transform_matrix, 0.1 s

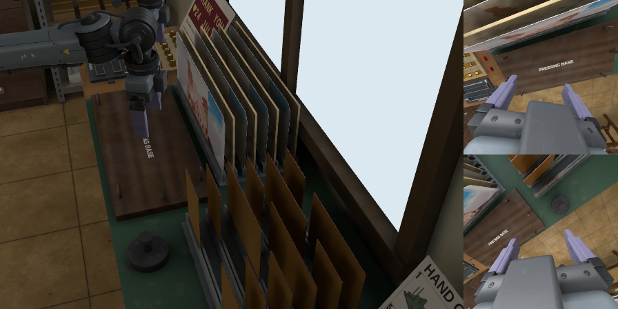R 525 -141 329, 0 0 -100, 0 -100 0, 94. L 433 243 289, 0 0 -100, 0 -100 0, 94. Base. Camera 850 -1067 1021, -12 76 -64, 99 15 0
right matrix: 1.000 0.000 -0.001 0.525 0.000 -1.000 -0.002 -0.141 -0.001 0.002 -1.000 0.329; gripper: 0.094
left matrix: 1.000 0.000 0.001 0.433 0.000 -1.000 -0.002 0.243 0.001 0.002 -1.000 0.289; gripper: 0.094
base: 0.000 0.000 0.000

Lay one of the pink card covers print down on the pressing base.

right matrix: 1.000 0.000 0.000 0.526 0.000 -1.000 0.000 -0.141 0.000 0.000 -1.000 0.329
left matrix: 1.000 0.000 0.000 0.433 0.000 -1.000 0.000 0.243 0.000 0.000 -1.000 0.289
base: 0.015 -0.056 0.090
